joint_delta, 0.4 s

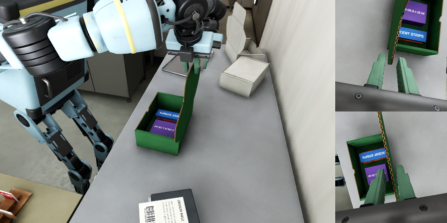R joints 118 6 -85 47 111 -86 -53, 611 0 294, 0 40 -92, 99 9 4, 19. L joints 103 39 -79 70 112 -80 -57, 595 194 205, 1 -53 -84, -100 -5 2, 21. Torso joints 477. Base. Camera 756 -536 600, -29 70 -65, 92 38 1

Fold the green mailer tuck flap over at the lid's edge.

R472474503441505475475481 L484489499499492516502480 B500500500
